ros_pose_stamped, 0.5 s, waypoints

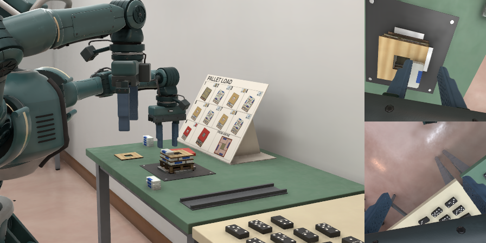R 353 -221 272, 0 0 -100, 0 100 0, 110. L 389 336 96, 0 0 -100, -87 -49 0, 40. Base. Camera 508 -1239 456, -5 98 -18, 100 5 0
right_pose: {position: {x: 0.3531, y: -0.2206, z: 0.2723}, orientation: {x: 0.000, y: 1.000, z: 0.000, w: 0.000}}
right_gripper: {position: 0.1100}
left_pose: {position: {x: 0.3890, y: 0.3358, z: 0.0963}, orientation: {x: 0.864, y: -0.504, z: 0.001, w: 0.001}}
left_gripper: {position: 0.0396}
base: {forward: 0.0000, left: 0.0000, turn_left: 0.000}

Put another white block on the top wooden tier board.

right_pose: {position: {x: 0.3532, y: -0.2208, z: 0.2722}, orientation: {x: 0.000, y: 1.000, z: 0.000, w: 0.000}}
left_pose: {position: {x: 0.3703, y: 0.1963, z: 0.0729}, orientation: {x: 0.868, y: -0.496, z: 0.001, w: 0.000}}
base: {forward: 0.0002, left: -0.0001, turn_left: 0.000}
